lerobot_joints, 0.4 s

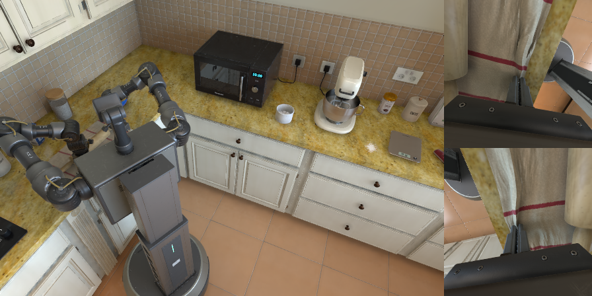R joints 108 19 -115 108 -67 10 -116, 493 -141 227, 1 0 -100, 91 41 1, 2. L joints 107 13 -109 129 -68 4 -42, 385 105 227, 0 0 -100, -91 -41 0, 2. Torso joints 711. Base. Camera -767 249 1398, 50 -48 -72, -67 -74 2
{"right_j1.pos": 107.7, "right_j2.pos": 18.5, "right_j3.pos": -114.7, "right_j4.pos": 108.2, "right_j5.pos": -66.9, "right_j6.pos": 9.9, "right_j7.pos": -116.0, "right_grip.pos": 2, "left_j1.pos": 107.3, "left_j2.pos": 13.4, "left_j3.pos": -109.2, "left_j4.pos": 128.8, "left_j5.pos": -67.8, "left_j6.pos": 3.9, "left_j7.pos": -42.4, "left_grip.pos": 2, "t1.pos": 711.0, "forward.pos": 0.0, "left.pos": 0.0, "turn_left.pos": 0.0}

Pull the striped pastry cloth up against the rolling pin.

{"right_j1.pos": 110.0, "right_j2.pos": 18.1, "right_j3.pos": -113.4, "right_j4.pos": 106.8, "right_j5.pos": -68.5, "right_j6.pos": 13.4, "right_j7.pos": -115.3, "right_grip.pos": 0, "left_j1.pos": 110.3, "left_j2.pos": 15.0, "left_j3.pos": -107.4, "left_j4.pos": 128.7, "left_j5.pos": -68.4, "left_j6.pos": 7.9, "left_j7.pos": -45.0, "left_grip.pos": 1, "t1.pos": 711.0, "forward.pos": -0.1, "left.pos": 0.0, "turn_left.pos": 0.0}
